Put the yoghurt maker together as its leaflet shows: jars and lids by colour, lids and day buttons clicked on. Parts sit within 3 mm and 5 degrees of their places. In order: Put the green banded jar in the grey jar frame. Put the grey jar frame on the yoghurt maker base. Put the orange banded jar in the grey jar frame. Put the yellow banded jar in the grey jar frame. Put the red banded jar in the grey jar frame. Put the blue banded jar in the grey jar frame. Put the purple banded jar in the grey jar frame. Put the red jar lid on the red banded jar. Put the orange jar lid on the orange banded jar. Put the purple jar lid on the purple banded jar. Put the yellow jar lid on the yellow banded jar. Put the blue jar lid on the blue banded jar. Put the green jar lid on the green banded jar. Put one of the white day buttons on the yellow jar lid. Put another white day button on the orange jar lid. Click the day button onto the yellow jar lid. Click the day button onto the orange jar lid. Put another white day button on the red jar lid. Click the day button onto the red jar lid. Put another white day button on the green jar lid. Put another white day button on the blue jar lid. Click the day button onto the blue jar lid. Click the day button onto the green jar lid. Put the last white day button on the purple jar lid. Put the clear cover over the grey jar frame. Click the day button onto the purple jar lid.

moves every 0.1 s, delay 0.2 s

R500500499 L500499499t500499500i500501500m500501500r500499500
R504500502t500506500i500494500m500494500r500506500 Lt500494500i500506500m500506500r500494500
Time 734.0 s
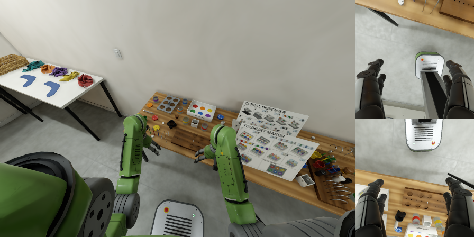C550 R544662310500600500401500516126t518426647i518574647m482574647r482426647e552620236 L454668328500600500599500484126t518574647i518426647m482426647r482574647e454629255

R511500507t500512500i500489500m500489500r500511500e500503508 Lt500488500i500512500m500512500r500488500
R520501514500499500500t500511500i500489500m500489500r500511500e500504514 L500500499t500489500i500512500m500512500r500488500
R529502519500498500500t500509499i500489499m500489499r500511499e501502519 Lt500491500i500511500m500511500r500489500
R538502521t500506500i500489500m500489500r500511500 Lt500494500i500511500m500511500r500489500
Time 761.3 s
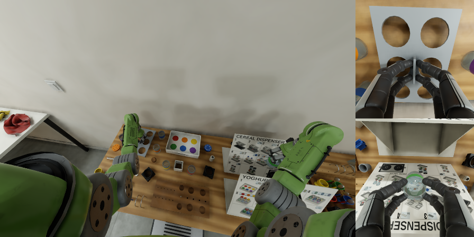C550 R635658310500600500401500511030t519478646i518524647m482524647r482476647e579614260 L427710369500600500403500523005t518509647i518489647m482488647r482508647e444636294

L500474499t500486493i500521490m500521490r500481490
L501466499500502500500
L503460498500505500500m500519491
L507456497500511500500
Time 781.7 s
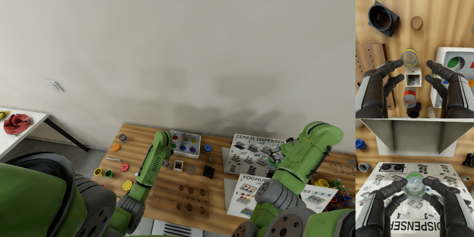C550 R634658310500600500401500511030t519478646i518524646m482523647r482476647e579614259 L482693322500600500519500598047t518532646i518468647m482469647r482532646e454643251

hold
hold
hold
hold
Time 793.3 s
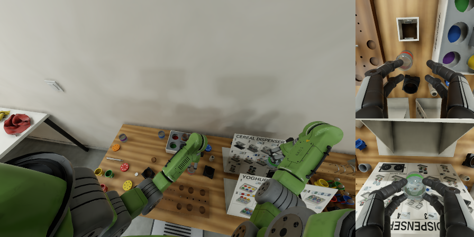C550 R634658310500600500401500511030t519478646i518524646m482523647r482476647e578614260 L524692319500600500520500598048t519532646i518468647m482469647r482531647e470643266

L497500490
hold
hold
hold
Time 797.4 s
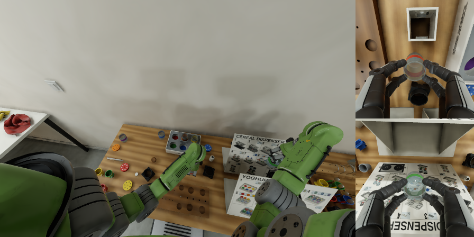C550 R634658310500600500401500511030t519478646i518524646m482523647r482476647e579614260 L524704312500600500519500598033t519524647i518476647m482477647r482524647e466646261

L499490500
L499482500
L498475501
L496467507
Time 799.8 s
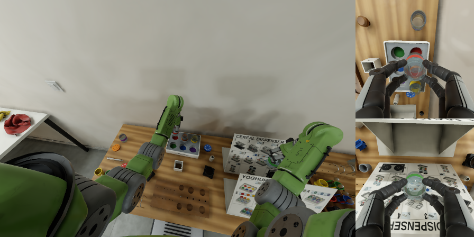C550 R634659310500600500401500511030t519478646i518524646m482523647r482476647e579615259 L496678375500600500520500598031t519523646i518476647m482478647r482523647e471626302

Lt499489497i500519494m500517494r500482494
hold
hold
hold
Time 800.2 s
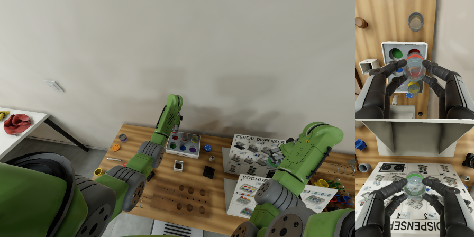C550 R634659310500600500401500511030t519478646i518524646m482523647r482476647e578615259 L496678375500600500520500598031t519523646i518476647m482478647r482523647e471626302

hold
L499508498
L499516497
L499524496
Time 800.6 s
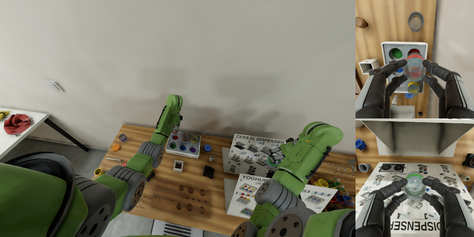C550 R634659310500600500401500511030t519478646i518524646m482523647r482476647e579614259 L496679375500600500520500598031t519523646i518476647m482478647r482523647e471626302

L499527498t499488496i500520493m500518493r500481493
L499525499t499486495i500523492m500520492r500479492
L499518500t499484494i500525490m500523490r500476490
L499513499i500526490m500524490r500475490
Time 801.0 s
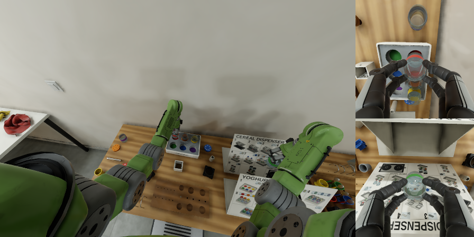C550 R634659310500600500401500511030t519478646i518524646m482523647r482476647e579615259 L496690374500600500520500598031t519523646i518476647m482478647r482523647e471629301

L499512498t500486495i500523492m500521492r500479492
L499511499t499489497i500519494m500517494r500482494
L499510499
L499508500
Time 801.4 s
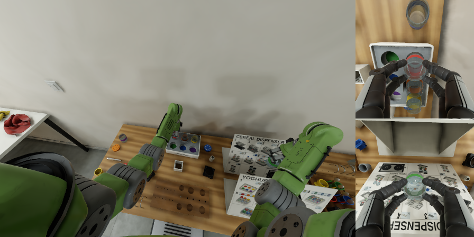C550 R634659310500600500401500511030t519478646i518524646m482523647r482476647e579614259 L496695374500600500520500598031t519523646i518476647m482478647r482523647e471629301

L499506499
L498504499
L498502499
hold
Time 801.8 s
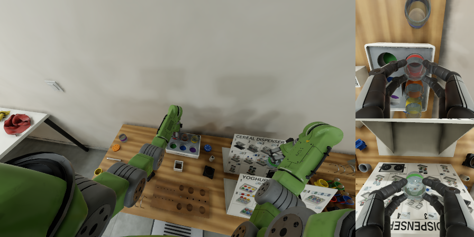C550 R634659310500600500401500511030t519478646i518524646m482523647r482476647e578615259 L496698374500600500520500598031t519523646i518476647m482478647r482523647e471630301

L499501499t500487495i500521492m500519492r500480492
Lt500485494i500524491m500522491r500477491
Lt499483494i500526490m500524490r500475490
R497499500 Lt499484494
R490500500 Lt499490497i500519494m500516494r500483494
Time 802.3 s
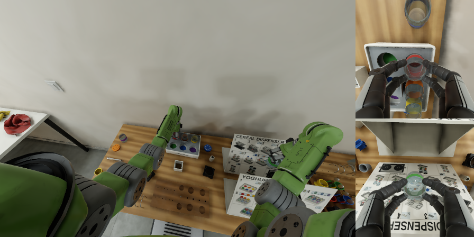C550 R634659310500600500401500511030t519478646i518524646m482523647r482476647e579615260 L496698375500600500520500598031t520523646i518476647m482478646r482523647e471629302

R480501501 Lt499501499i500504498m500502498r500497498
R467503503 Lt499508501i500494500m500492500r500507500
R458504504 Lt499509500i500492500m500490500r500509500
R450505506t500512496i500481493m500481493r500520493 Lt499508501i500491501m500489501r500509501
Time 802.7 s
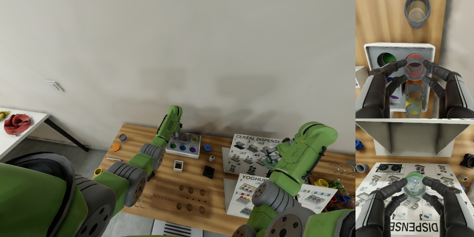C550 R629659311501600500401501511030t519478646i518524646m482523647r482476647e576615258 L496699375500600500520500598032t519524646i518476646m482478646r482524646e471629302

R446505507t500513495i500478492m500478492r500523491 L499499499t500503500i500495500m500495500r500505500
R444505508t499515494i500476490m500476490r500525490 Lm500499500r500501500
R444505510t499516494i500475490m500475490r500526489 L499498499i500501500
R444506511 L499495499t500499500i500501500
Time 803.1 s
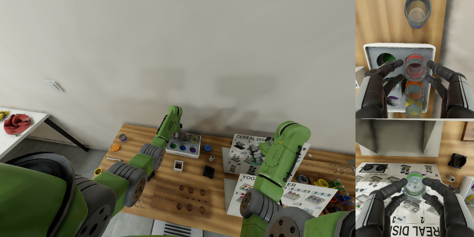C550 R609662313501600500401501511029t519478646i518524646m482523647r482476647e566619253 L496699374500600500520500598049t518532647i518468647m482468646r482532647e471630301

R444506512 L499490499500499500500
R444506514 L496484500500495500500
R445505516 L491480500500489500500
R446506516 L479481503500482500500
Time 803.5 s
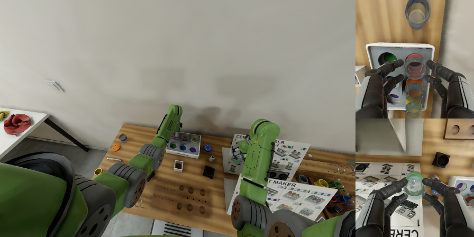C550 R583664319501600500401501511029t519478646i518524646m482523647r482476647e557624250 L496695374500600500517500599047t518531647i518469647m482468646r482532647e471630301

R446507518 L468487505499476500500
R446507520 L459494509499471500500
R447507521 L457499511500470500500
R447507521e490502520 L470501507500479500500
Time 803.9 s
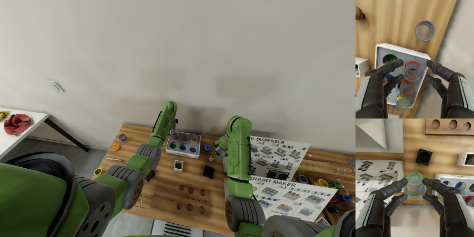C550 R561668327501600500401501511029t519478646i518524646m482523647r482476647e553627253 L484690377500600500485500599047t518531647i518469647m482468646r482532647e466630302

R447508521 L486501502500491500500
R448508520 L492501501500494501500
R449507520 L488502502500491501500
R448507519 L480506504500485500500
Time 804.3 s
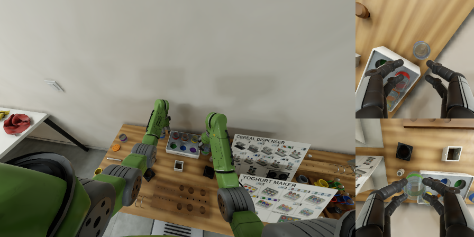C550 R540671335501600499401501511029t519478646i518524646m482523647r482476647e548628261 L476691379500600500464500593047t518531647i518469647m482468646r482532647e463630302

R446507519 L475509505500482500500
R446507518 L481506503500487500500
R448506517
R461504512 L499499499
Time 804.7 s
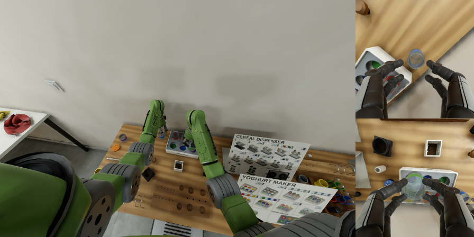C550 R518675343501600499401501511029t519478646i518524646m482523647r482476647e540628271 L467693381500600500445501584047t518531647i518469647m482468646r482532647e460629304

R474501507
R476502506 L502499498
R472503508
R479503505
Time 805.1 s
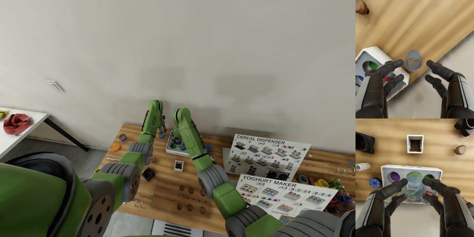C550 R504676347501600500401501511029t519478646i518524647m482523647r482476647e533626277 L467694381500600500445500584047t518531647i518469647m482468646r482532647e460629304

R491500502
R499499500500500501500t500513496i500478492m500478492r500522492
Rt500510497i500482494m500482494r500519494
hold
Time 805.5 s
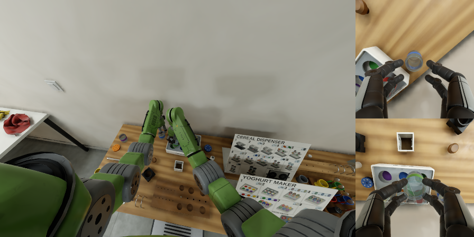C550 R498677349501600500401501511029t519478646i518524647m482523647r482476647e531625279 L467694381500600500445500584047t518531647i518469647m482468646r482532647e460629304

hold
hold
R501500499 L501499499
R502500499
L502498498
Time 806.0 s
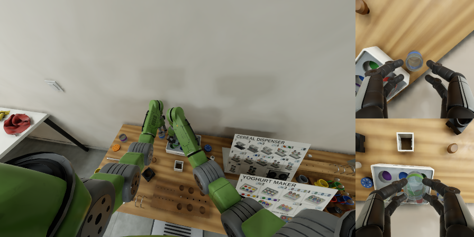C550 R498677349500600500401500511029t519478646i518524647m482523647r482476647e530625280 L467694381500600500445500584047t518531647i518469647m482468646r482532647e459629304

hold
hold
hold
L501505499500499500500t500504500i500496500m500497500r500503500
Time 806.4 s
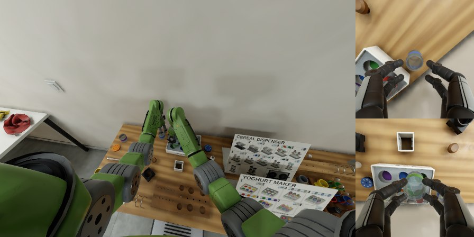C550 R498678349500600500401500511029t519478646i518524647m482523647r482476647e531625279 L468693381500600500445500584047t518531647i518469647m482468646r482532647e460629304

L501511499
L501515498501499500500t500503500
L501515499
L501515498
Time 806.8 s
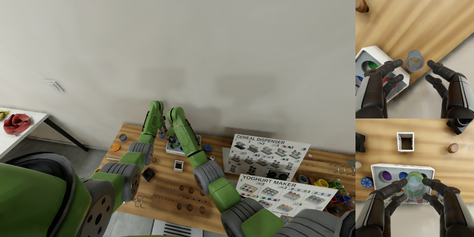C550 R498678349500600500401500511029t519478646i518524647m482523647r482476647e531625280 L468697381500600500445500583053t518535646i518466647m482466646r482534647e460630304

L501513499
L500511498
L500506499
hold
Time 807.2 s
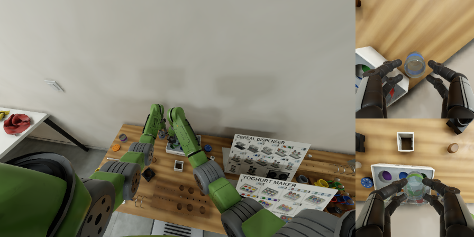C550 R498678349500600500401500511029t519478646i518524647m482523647r482476647e531625280 L468703381500600500444500583054t518535646i518465647m482466646r482535647e460630304

hold
hold
hold
hold
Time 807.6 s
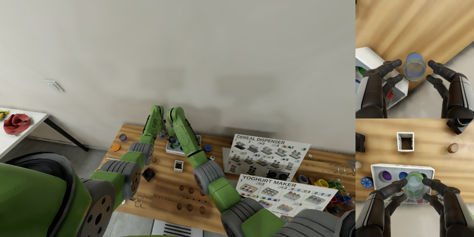C550 R498678349500600500401500511029t519478646i518524647m482523647r482476647e531625280 L468704381500600501444500583054t518535646i518465647m482466646r482535647e460630304

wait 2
R501499499501500500500 Lt500495500i500505500m500505500r500495500
hold
Lt500495500i500505500r500495500
Lt500495500i500505500m500504500r500495500
Lt500495500i500505500m500504500r500495500
Lt500495500i500505500m500505500r500495500
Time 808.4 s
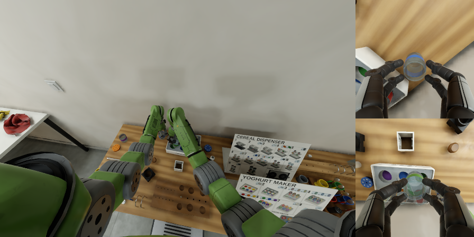C550 R498678349500600500401500511029t519478646i518524647m482523647r482476647e531626279 L468704381500600501444500583044t518530647i518470647m482470646r482530647e460630304

Lt500495500i500505500m500504500r500495500
Lt500495500i500505500m500504500r500495500
Lt500501500i500501500m500504500r500495500
Lt500499500i500502500m500501500r500499500
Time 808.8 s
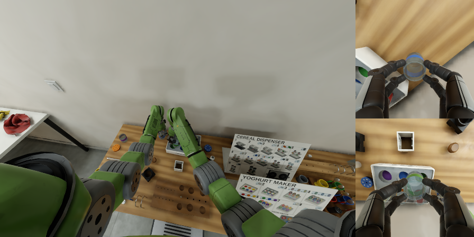C550 R499678349500600500401500511029t519478646i518524647m482523647r482476647e531626279 L468704381500600501444500583034t518524647i518474647m482475646r482524647e460630304

Lt500492498i500511497m500510498r500490497
R500499499 Lt500486496i500519494m500516495r500483494
R497499502 L501495499t500486495i500519493m500517494r500482493
R493499506 L501489498
R488500513 L499481498500499500500t500488496
R485499517t499511496i500481493m500481493r500520493 L496474497500498500500i500520493m500517494r500483494
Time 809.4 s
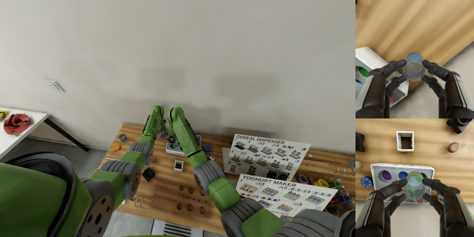C550 R497678350500600500401500511029t519478646i518524647m482523647r482476647e530625281 L468703381500600501444500583031t519522646i518475647m482477646r482522646e460630304

R490499511t499513495i500478492m500478492r500522491 L491465498500497500500i500521493m500518494r500482494
Rt499515494i500476490m500476490r500525490 L487461498499496500500t499486495i500523491m500520492r500479492
Rt500513495i500478492m500478492r500522491 L488467499t499485494i500526490m500523491r500477491
R501498499501500501500t500510497i500482494m500482494r500519494 L490476500499498501500t499484494i500527490r500476491
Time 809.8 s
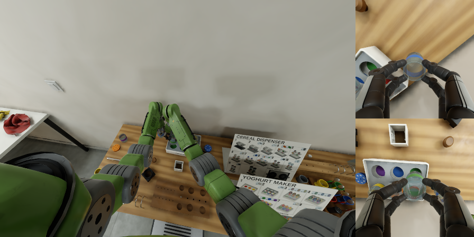C550 R493678355501600500401501511029t519478646i518524647m482524647r482476647e527621285 L465692380501600501441499581031t519522646i518475647m482477646r482522646e459630302

L486475503500497501500m500524491
R501499499 L483472505500497500500t499489496i500520493m500516494r500483494
L488480503
hold
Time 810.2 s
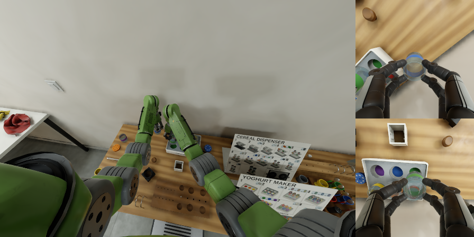C550 R493678356500600501401500511029t519478646i518524647m482524647r482476647e527621286 L459681381500600501438499579031t519522646i518475647m482477646r482522646e456627304

L500498498
hold
hold
hold
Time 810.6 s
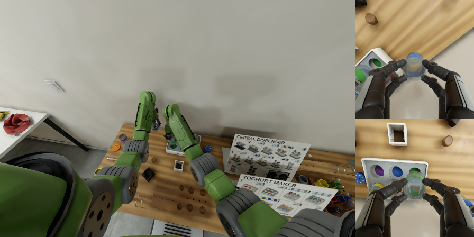C550 R493678355500600501401500511029t519478646i518524647m482524647r482476647e527622285 L457678382500600500438500578031t519522646i518475647m482477646r482522646e456626305

R501507500
R501516501499500500500
R501525500
R500527500t499512495i500479492m500480492r500521492
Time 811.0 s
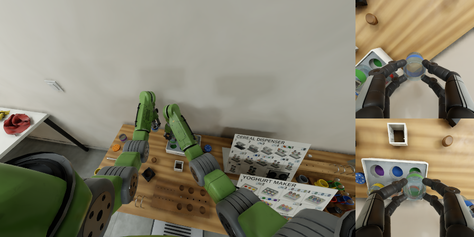C550 R493680356500600500401500511029t519478646i518524647m482524647r482476647e527622286 L457677382500600500438500578031t519522646i518475647m482477646r482522646e455626305

R501524498t499514495i500477491m500477491r500524491
R501516498t499516494i500475490m500475490r500526490
R501513498
R501512498t500510497i500482494m500482494r500519494
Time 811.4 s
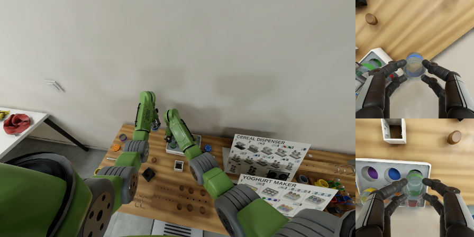C550 R493690356500600499401500511029t519478646i518524647m482524647r482476647e526623286 L457678382500600500438500578031t519522646i518475647m482477646r482522646e456626305

R501511499
R501511499
R501509499
R501506498 Lt499489497i501520494m501517494r501483494
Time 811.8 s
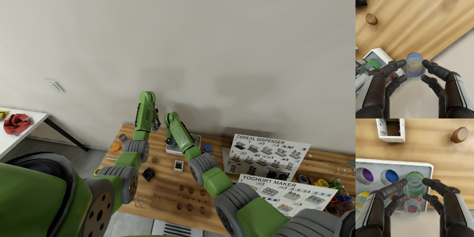C550 R493695356500600499401500511029t519478646i518524647m482524647r482476647e526624287 L457678382500600500438500578031t519522646i518475647m482477646r482522646e456626305

R501503499 Li501520494m501517494r501483494
R501501498 Li501519494m501517494r501483494
R501500498 Li501519493m501516494r501483494
Lt499489496i501519493m501516494r501483494
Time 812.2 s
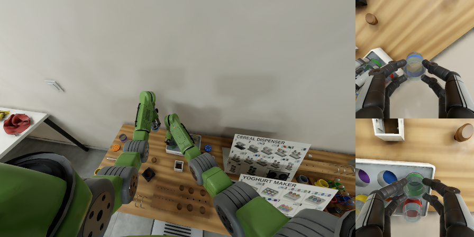C550 R493698356500600499401500511029t519478646i518524647m482523647r482476647e526624287 L457678382500600500438500578031t519522646i518475647m482477646r482522646e456626305

Li501519493m501517494r501483494
Li501519493m501516494r501483494
Rt499511496i500481493m500481493r500520493 Li501519493m501516494r501483494
Rt499506498i500487496m500487496r500514496 Li502519494m501516494r502483494
Rt499497500i500499499m500499499r500502499 L501499499500500501500i502519494m502517494r502483494
Rt499491501i500507500m500507500r500494500 Li502519494m502517494r502483494
R501500499t500491501i500509500m500509500r500492500 Li502519494m502517494r502483494
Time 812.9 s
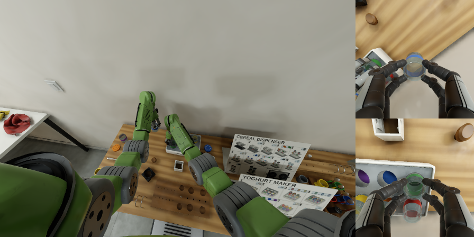C550 R493698356500600500401500511030t519478646i518524647m482524647r482476647e526624287 L457678382500600500438500578031t519522646i518475647m482477646r482522646e456626305

Rt500492500i500509500m500509500r500492500 Li502519494m502517494r502483494
R501499499t500497500i500504500m500504500r500496500 Li502519494m502517494r502483494
Rm500501500 Li502519494m502517494r502483494
R501498498t500501500 L501498498i502519494m502517494r502483494
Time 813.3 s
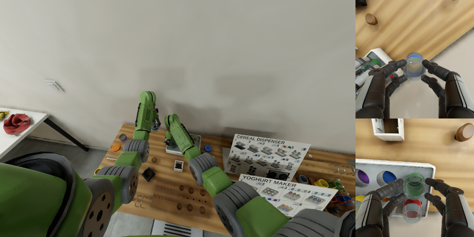C550 R493699356500600500401500511046t518469647i518531646m482531647r482470647e526624287 L457678382500600500438500578031t519522646i518475647m482477646r482522646e456626305

R501494499 Li502519494m502517494r502483494
R502489499 Li502519494m502517494r502483494
R507484498500501500500 Li502519494m502517494r502483494
R515481496 L502498498500499500500i502519494m502517494r502483494
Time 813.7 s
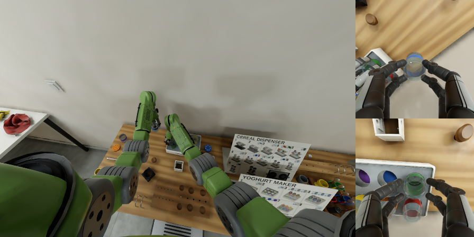C550 R493697356500600500401500511048t518468647i518532646m482532646r482468647e527624287 L457677382500600500438500578031t519522646i518475647m482477646r482522646e456626305

R528484494500501500500 L509495495500497500500i502519494m502517494r502483494
R540488492500502500500 L518492491500494500500i502519494m502517494r502483494
R550491488 L529490485500490500500i502519494m502517494r502483494
R554491486500502499500 L537489480500487500500i502519494m502517494r502483494
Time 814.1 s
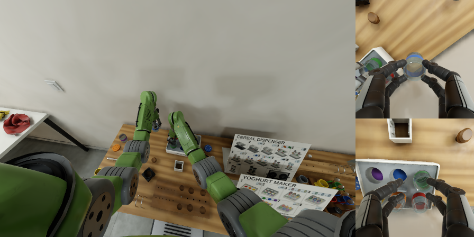C550 R501691355500600500401500512048t518468647i518532646m482532646r482468647e530627284 L460677381500600500435500576031t519522646i518475647m482477646r482522646e457626304

R556491483500503499500 L545492475500484500500t499488496i502521493m502518493r502482493
R555492481 L549496472500483500500t499486495i502523492m502520492r502479492
R555494480499502499500 L550500470500482500500t499485495i502525491m502523491r502477491
R552496481499502499500 L550501469499482500500t499484494i502527490m502524490r502476490
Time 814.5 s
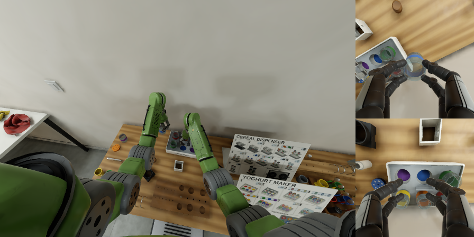C550 R525687348499600501401499516048t518468647i518532646m482532646r482468647e543633273 L478673371500600501420499559031t519522646i518475647m482477646r482522646e463630297

R540498486499502499500 L550500469499482500500i502527490m502524490r502476490
R527500491e509498493 L547500472499483500500i502527490m502524490r502476490
R527499493499501499500 L530500482500489499500i502527490m502524490r502476491
R531499492 L513500491500495499500i502527490m502524490r502476491
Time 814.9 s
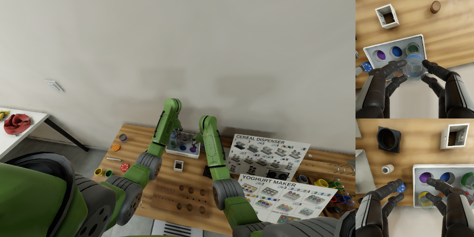C550 R542686343500600500402500518048t518468647i518532646m482532646r482468647e548635267 L498674360499600500407499537031t519522646i518475647m482477646r482522646e471634291

R522499494500501500500 L507501494499497499500i502527490m502524490r502476490
R509499496 L512502492499495499500t498490497i502519494m502517494r502483494
L520507487500492500500i502519494m502517494r502483494
L525512484500490500500i503519494m503517494r503483494
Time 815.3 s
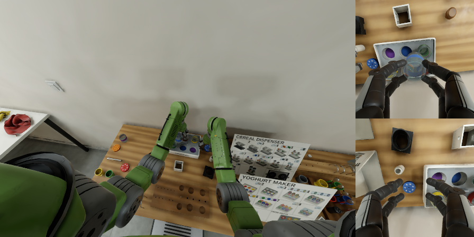C550 R551686341499600500402499520048t518468647i518532646m482532646r482468647e551635264 L504675356500600500404500530031t519522646i518475647m482477646r482522646e472634289

L518509488500493500500i503519494m503517494r503483494
Lt499487496i503522493m502519493r503481493
Lt499489497i503519494m503517494r503483494
Li503519494m503517494r503483494
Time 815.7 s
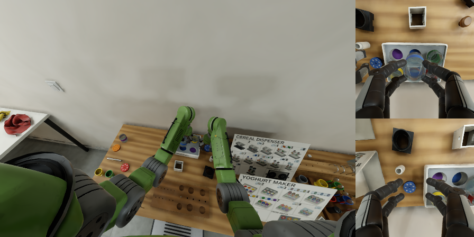C550 R550686341500600500402500520048t518468647i518532646m482532646r482468647e551635264 L511679352499600499402499520032t518523646i518475647m482477646r482522646e475636287

Li503519494m503517494r503483494
Li503519494m503517494r503483494
L500499499i503519494m503517494r503483494
Li503519494m503517494r503483494
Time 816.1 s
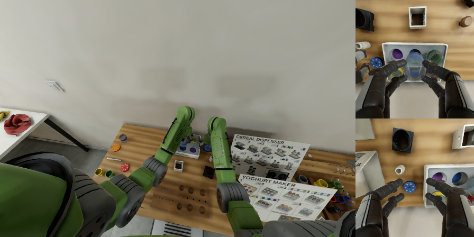C550 R551686341500600500402500520048t518468647i518532646m482532646r482468647e551635264 L511679352500600499402500520032t518523647i518475647m482477646r482522646e475636287

Li503519494m503517494r503483494
Li503519494m503517494r503483494
Li503519494m503517494r503483494
Li503519494m503517494r503483494
R499499499 L499499499i503519494m503517494r503483494
R498499499 Li503519494m503517494r503483494
L499499499i503519494m503517494r503483494
Li503519494m503517494r503483494
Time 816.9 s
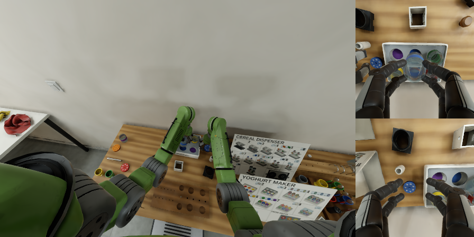C550 R550686341500600500402500520048t518468647i518532646m482532646r482468647e551635264 L511679352500600499402500520032t518523647i518475647m482477646r482522646e475636287

Li503519494m503517494r503483494
L499499499i503519494m503517494r503483494
L499503500i503519494m503517494r503483494
L499511501501500500500i503519494m503517494r503483494
L499519501i503519494m503517494r503483494
L499526500t499488496i503520493m503518493r503482493
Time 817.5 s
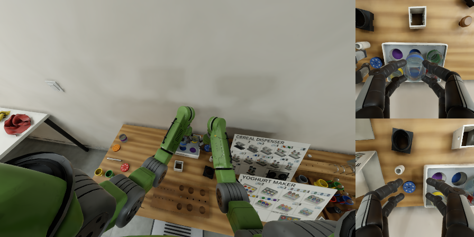C550 R550686341500600500402500520048t518468647i518532646m482532646r482468647e551635264 L511679352500600499402500520032t518523647i518475647m482477646r482522646e475636287

L500525499t499486495i503523492m503521492r503479492
L500520499t499484495i503525491m503523491r503477491
L499515499t499484494i503526490m503524490r503476490
L499513498i503526490m503524490r503476490
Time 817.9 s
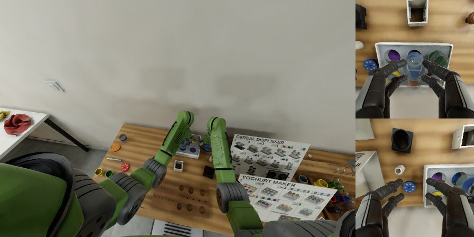C550 R550686341500600500402500520048t518468647i518532646m482532646r482468647e551635264 L511690353499600500402499520031t518522646i518475647m482477646r482522646e474639286

L499512498t499487495i503523492m503521491r503479492
L499512499t500487496i500520494m500517494r500482494
L499510499t500488496i500519494m500516494r500483494
L499507499t500487496i500520494m500517494r500482494
